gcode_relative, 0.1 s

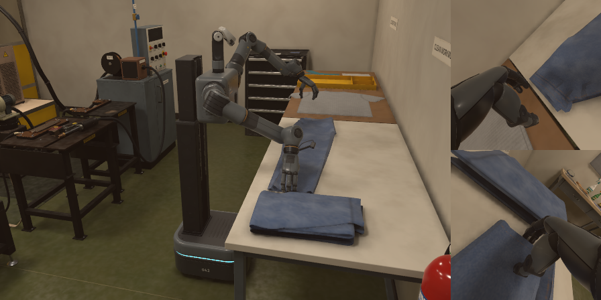R 498 -490 838, 1 2 -100, -1 -100 -2, 59, tips 17 9 124, 27 84 124, 6 84 124, -16 82 121. L 493 541 966, 0 0 -100, -98 18 0, 62, tips 16 -7 124, 27 -86 125, 6 -86 124, -16 -86 121. Base. Camera 600 -1950 1590, -24 90 -37, 97 25 -2

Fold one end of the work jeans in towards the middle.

T1 G91 G1 X0.3 Y0.7 Z0.0 A0.0 B0.0 C0.0 S44.6
T1 M100 (thumb) 0.1 5.0 -0.6
T1 M100 (index) -0.5 -2.7 -0.2
T1 M100 (middle) 0.0 -1.4 0.0
T2 G91 G1 X0.0 Y0.0 Z0.0 A0.0 B0.0 C0.0 S62.5
